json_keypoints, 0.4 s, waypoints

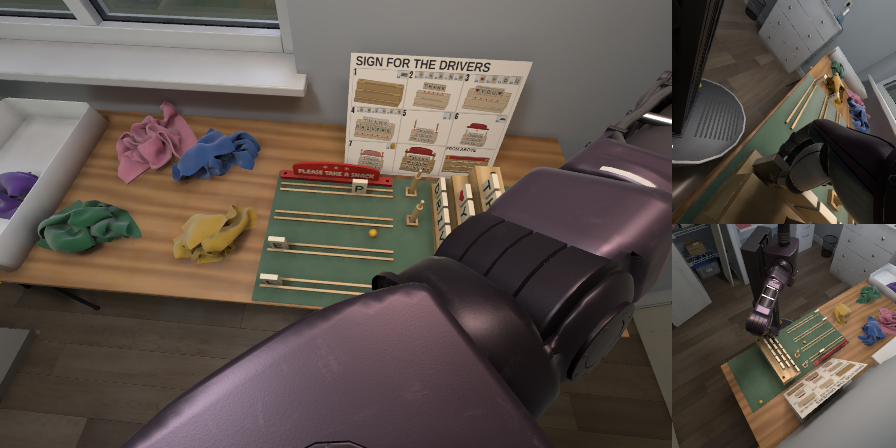R 67 -312 71, 3 -18 -98, 59 80 -13, 8, tips 12 30 104, 18 51 104, 3 51 103, -8 34 55, -18 33 50. Base. Head -32 64. Camera 102 -36 656, 37 -23 -90, -53 -85 0
{"arm": {"points": [62.9, -289.7, 188.9, 58.5, -322.9, 72.8, 75.3, -300.2, 69.2], "thumb": [12.4, 30.1, 104.5], "index": [18.0, 51.2, 104.1], "middle": [3.1, 50.9, 103.1], "ring": [-8.1, 34.1, 55.2], "little": [-17.7, 32.9, 49.8]}, "base": [0.0, 0.0, 0.000], "head": [-0.558, 1.116]}

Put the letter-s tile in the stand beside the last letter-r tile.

{"arm": {"points": [63.4, -289.4, 207.0, 55.2, -327.7, 91.7, 79.4, -295.1, 86.4], "thumb": [12.4, 21.3, 104.8], "index": [18.6, 58.6, 104.7], "middle": [3.6, 58.3, 103.9], "little": [-17.2, 32.9, 49.2]}}
